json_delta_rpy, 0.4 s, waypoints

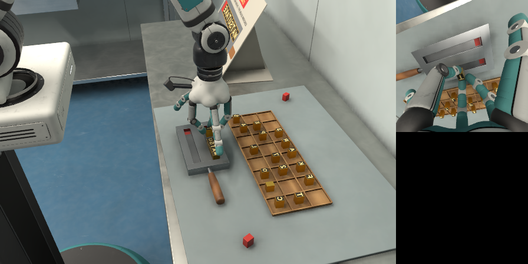R 484 44 69, -4 -1 -100, 94 34 -5, 16, tips 0 -15 147, 108 -35 133, 9 12 146, -10 14 147, -110 -36 132. Base. Camera 345 -717 656, 11 78 -61, 98 -17 -4

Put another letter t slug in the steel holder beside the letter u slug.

{"arm": {"position": {"x": 0.4, "y": -2.6, "z": -10.9}, "grip": 0.07, "thumb": {"thumb_x": 0.0, "thumb_y": 2.4, "thumb_z": -1.0}, "index": {"index_x": 0.1, "index_y": 0.0, "index_z": -0.1}, "middle": {"middle_x": 0.1, "middle_y": -0.7, "middle_z": 0.8}, "ring": {"ring_x": 1.2, "ring_y": -3.2, "ring_z": -1.0}, "little": {"little_x": -0.7, "little_y": -0.2, "little_z": -0.7}}, "base": {"forward": -0.1, "left": 0.1, "turn_left": 0.0}}
